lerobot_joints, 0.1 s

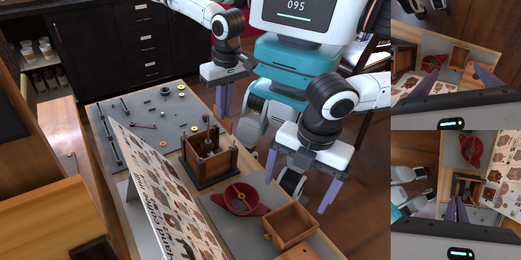R joints 103 22 -100 102 -79 83 13, 419 -53 982, 0 -1 -100, 91 -42 0, 5. L joints 94 38 -95 83 -86 88 -135, 533 220 957, 0 0 -100, 0 100 0, 113. Torso joints 386. Base. Camera 933 272 1455, -57 -48 -66, -62 78 -3
{"right_j1.pos": 103.1, "right_j2.pos": 22.0, "right_j3.pos": -99.7, "right_j4.pos": 101.7, "right_j5.pos": -79.1, "right_j6.pos": 83.4, "right_j7.pos": 12.6, "right_grip.pos": 4, "left_j1.pos": 94.1, "left_j2.pos": 38.0, "left_j3.pos": -95.3, "left_j4.pos": 83.0, "left_j5.pos": -86.5, "left_j6.pos": 87.7, "left_j7.pos": -135.2, "left_grip.pos": 88, "t1.pos": 385.7, "forward.pos": 0.0, "left.pos": 0.0, "turn_left.pos": 0.0}

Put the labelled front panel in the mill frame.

{"right_j1.pos": 102.4, "right_j2.pos": 21.0, "right_j3.pos": -99.9, "right_j4.pos": 101.4, "right_j5.pos": -79.8, "right_j6.pos": 82.5, "right_j7.pos": 13.3, "right_grip.pos": 0, "left_j1.pos": 94.1, "left_j2.pos": 38.1, "left_j3.pos": -95.3, "left_j4.pos": 83.1, "left_j5.pos": -86.4, "left_j6.pos": 87.6, "left_j7.pos": -135.2, "left_grip.pos": 88, "t1.pos": 385.7, "forward.pos": 0.0, "left.pos": 0.0, "turn_left.pos": 0.0}
